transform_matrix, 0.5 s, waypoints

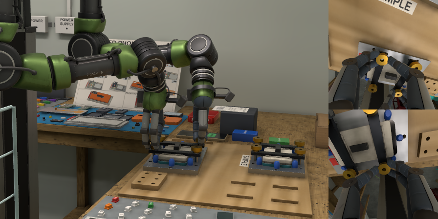R 316 35 63, 0 0 -100, -3 -100 0, 16, tips 0 -17 145, 12 16 146, -12 17 146. L 420 123 63, 0 0 -100, 26 -97 0, 16, tips 0 16 144, 12 -17 146, -12 -16 146. Base. Camera 669 -1224 411, -25 95 -20, 97 26 3
right matrix: 1.000 -0.029 0.002 0.316 -0.029 -1.000 0.000 0.035 0.002 0.000 -1.000 0.063; gripper: 0.016; thumb: 0.000 -0.017 0.145; index: 0.012 0.016 0.146; middle: -0.012 0.017 0.146
left matrix: 0.966 0.258 0.000 0.420 0.258 -0.966 0.005 0.123 0.001 -0.005 -1.000 0.063; gripper: 0.016; thumb: 0.000 0.016 0.144; index: 0.012 -0.017 0.146; middle: -0.012 -0.016 0.146
base: 0.000 0.000 0.000

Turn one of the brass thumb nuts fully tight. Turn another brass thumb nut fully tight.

right matrix: 0.861 -0.508 0.003 0.316 -0.508 -0.861 0.006 0.035 0.000 -0.007 -1.000 0.064; gripper: 0.003; thumb: 0.000 -0.018 0.145; index: 0.012 0.017 0.146; middle: -0.012 0.018 0.146
left matrix: 0.947 -0.322 -0.002 0.418 -0.322 -0.947 -0.005 0.123 -0.001 0.005 -1.000 0.063; gripper: 0.003; thumb: 0.000 0.018 0.144; index: 0.012 -0.018 0.146; middle: -0.012 -0.017 0.146
